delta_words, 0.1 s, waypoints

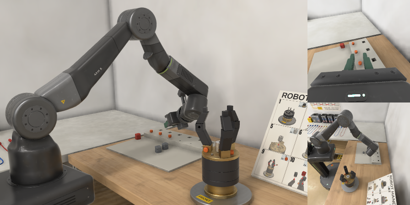R 54 375 1413, -41 47 78, 89 0 46, 26. Base. Camera 466, -1 19 98, 100 4 0

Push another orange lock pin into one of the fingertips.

R left 1 down 20 away 6 tipaway 0 B500500500
